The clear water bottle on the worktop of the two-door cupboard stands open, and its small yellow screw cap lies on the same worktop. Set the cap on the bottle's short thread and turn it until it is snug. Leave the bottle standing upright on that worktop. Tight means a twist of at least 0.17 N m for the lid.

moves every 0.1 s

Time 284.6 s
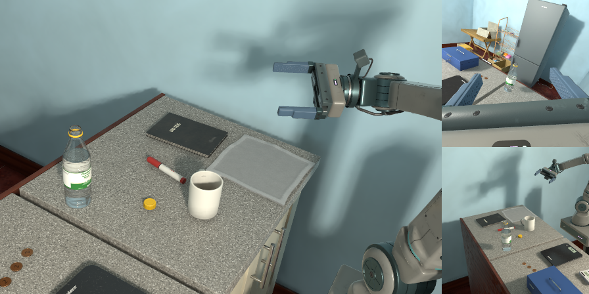C534 R545608472400507496493465593110e622579392

hold
R493503499499501498500
R482508499496502496497
R471514498494504493500
R463519497493505491500
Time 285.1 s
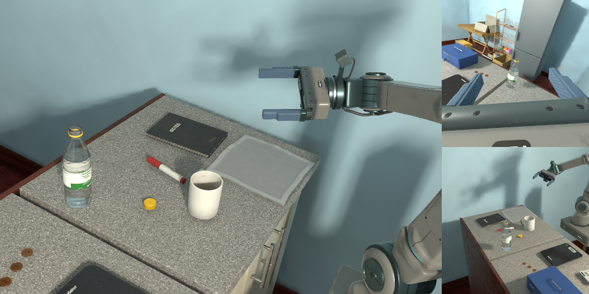C534 R536612471401515499495472596107e622579392

R457522496492507490500
R452524496491508489496
R450524496490509488500
R450525497491510489500
R451525497492510490500
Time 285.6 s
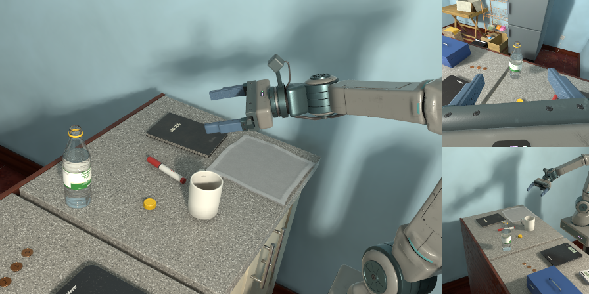C534 R509625468407535510506487599103e619577397

R452525497492511490496
R453524498493511491500
R454525500494510492500
R460522501495508494500
R470516501497506496500
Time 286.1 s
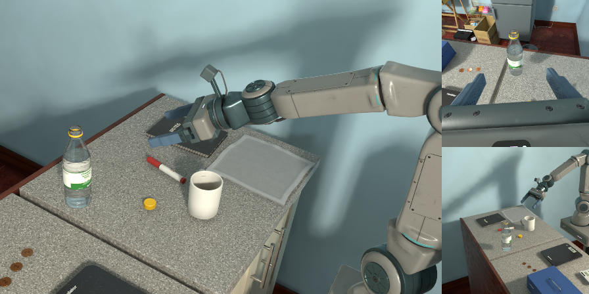C534 R486638467416550520522497598099e608576415

R478512501498505497500
R480512502498504498500
R479512503498504498497
R478513504498503498500
R477514503499503498500
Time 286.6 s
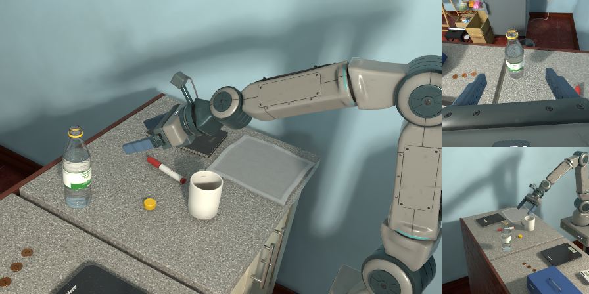C534 R474644469419554524528499596096e598578426

R477515504499503498500
R475516504499503498500
R474517505499503499500
R477515504499503499500
R484511504
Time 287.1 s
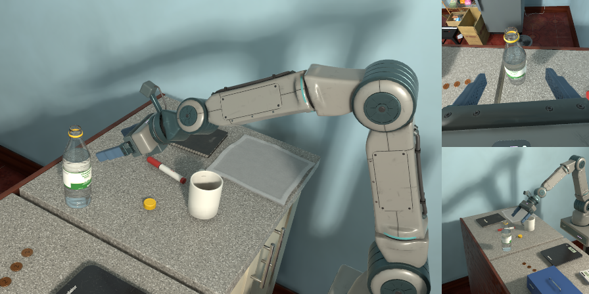C534 R461653470423557527533500594096e582582425

R491505501500501500500
hold
hold
hold
hold
hold
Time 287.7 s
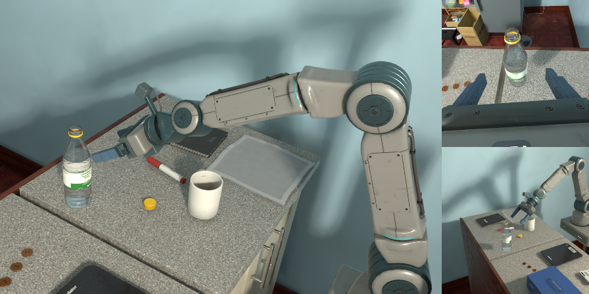C534 R459654471423557528534500594096e579583425

R493508503500500500497
R485516506500500500495
R476524509
R473527510500500500496
R471529511
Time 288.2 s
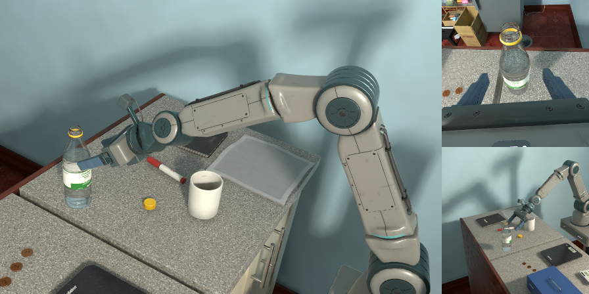C534 R450663474423557528534500594087e569589430

R471528510500500500496
R476522509
R481515507500500500496
R486510506
R490508504500500500497
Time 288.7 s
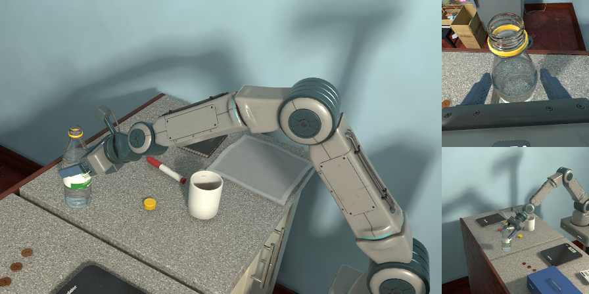C534 R437674478423558528534500594076e556598435

R495504502
hold
hold
R500500500500500500496
R500500500
